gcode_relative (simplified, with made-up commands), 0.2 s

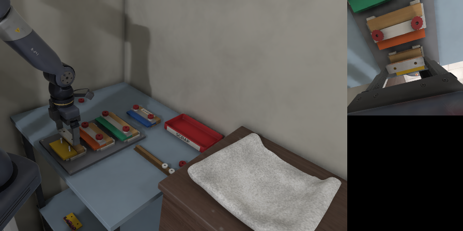R 296 -119 76, 1 0 -100, -55 -84 -1, 99. Camera -380 -543 652, 84 9 -53, 17 -98 10

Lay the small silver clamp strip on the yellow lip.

G91 G1 X-10.2 Y3.6 Z-0.7 A0.0 B0.0 C0.0 S89.1
